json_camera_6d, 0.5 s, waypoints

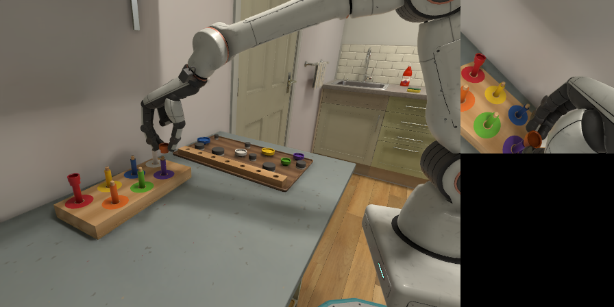R -182 -27 707, -6 91 41, -94 -19 29, 21, tips 21 44 176, 34 87 178, 9 87 178, -14 61 79, -31 59 72. Base. Camera 1248, 3 -92 -39
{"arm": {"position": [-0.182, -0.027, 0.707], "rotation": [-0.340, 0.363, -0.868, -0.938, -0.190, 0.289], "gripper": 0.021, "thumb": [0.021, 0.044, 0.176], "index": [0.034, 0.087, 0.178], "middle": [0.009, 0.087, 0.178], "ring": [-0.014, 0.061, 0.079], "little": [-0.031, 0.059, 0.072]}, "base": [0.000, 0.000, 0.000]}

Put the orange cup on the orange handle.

{"arm": {"position": [-0.249, 0.010, 0.607], "rotation": [-0.246, 0.370, -0.896, -0.967, -0.155, 0.201], "gripper": 0.006, "thumb": [0.022, 0.058, 0.172], "index": [0.032, 0.079, 0.176], "middle": [0.008, 0.081, 0.176], "ring": [-0.014, 0.061, 0.079], "little": [-0.030, 0.059, 0.072]}, "base": [0.000, 0.000, 0.000]}
